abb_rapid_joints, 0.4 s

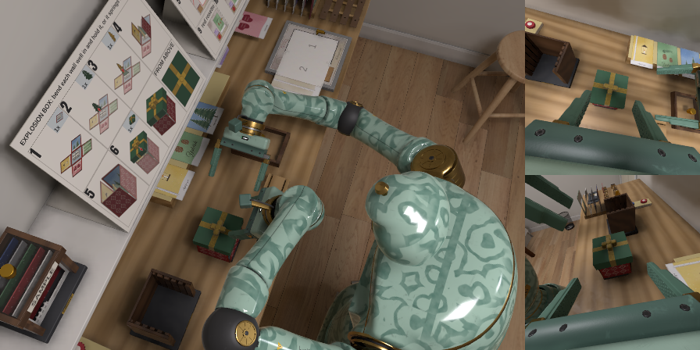R joints 73 31 -37 93 -108 101 -77, 560 -76 952, -8 83 -55, 100 9 0, 110. L joints 143 18 -100 123 -129 103 78, 486 38 1016, 63 6 -78, 10 -100 1, 69. Torso joints 185. Base. Camera 272 429 2077, 18 -43 -88, -91 -42 2
T_ROB_R: MoveAbsJ [72.8,31.3,-36.9,92.6,-108.2,100.9,-76.7], vmax, fine, tool0;
T_ROB_R: g_MoveTo 109.5;
T_ROB_L: MoveAbsJ [142.8,17.5,-99.9,122.5,-128.9,103.2,78.0], vmax, fine, tool0;
T_ROB_L: g_MoveTo 68.9;
Set_torso [185.4];
Set_base [0.0,0.0,0.0];

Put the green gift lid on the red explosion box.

Stop;
